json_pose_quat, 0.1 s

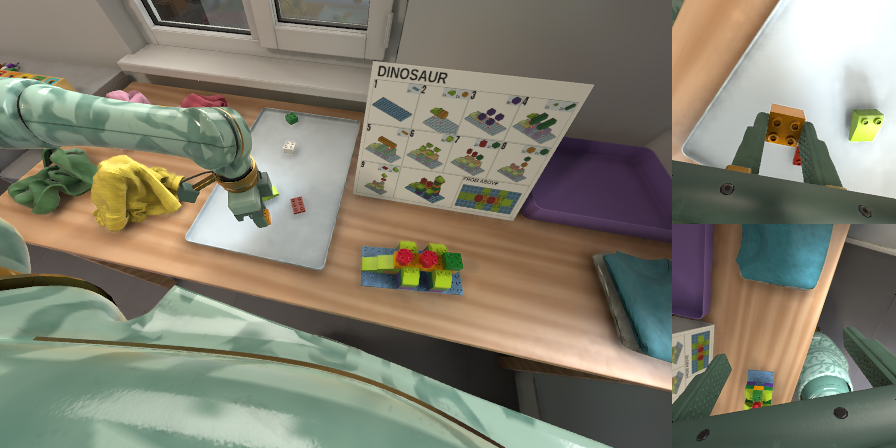R 417 -488 356, 0 0 -100, -85 -53 0, 110. L 369 258 82, 0 -1 -100, 85 53 0, 31. Base. Camera 175 21 507, 46 15 -87, 31 -95 0
{"right": {"position": [0.417, -0.488, 0.356], "rotation": [0.002, 0.876, -0.483, 0.002], "gripper": 0.110}, "left": {"position": [0.369, 0.258, 0.082], "rotation": [0.002, 0.486, 0.874, -0.002], "gripper": 0.031}, "base": [0.000, 0.000, 0.000]}

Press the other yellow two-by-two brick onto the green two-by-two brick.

{"right": {"rotation": [0.001, 0.876, -0.483, 0.001]}, "left": {"position": [0.386, 0.211, 0.093], "rotation": [0.003, 0.498, 0.867, -0.003], "gripper": 0.021}}
